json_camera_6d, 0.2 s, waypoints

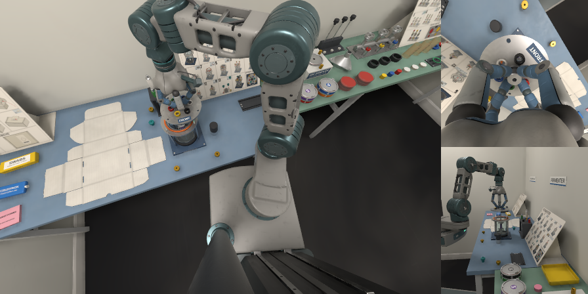R -150 -164 598, 1 40 92, -94 31 -13, 23, tips 0 -20 155, 20 0 156, 0 22 157, -22 0 157. Base. Camera 755, 0 -40 -92
{"arm": {"position": [-0.150, -0.164, 0.598], "rotation": [0.337, 0.862, -0.379, -0.942, 0.311, -0.130], "gripper": 0.023, "thumb": [0.000, -0.020, 0.155], "index": [0.020, 0.000, 0.156], "middle": [0.000, 0.022, 0.157], "ring": [-0.022, 0.000, 0.157]}, "base": [0.000, 0.000, 0.000]}

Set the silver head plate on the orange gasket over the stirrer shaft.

{"arm": {"position": [-0.175, -0.158, 0.607], "rotation": [0.337, 0.864, -0.375, -0.941, 0.309, -0.134], "gripper": 0.008, "thumb": [0.000, -0.001, 0.145], "index": [-0.009, 0.001, 0.138], "middle": [-0.002, -0.013, 0.133], "ring": [0.012, 0.001, 0.134]}, "base": [0.000, 0.000, 0.000]}
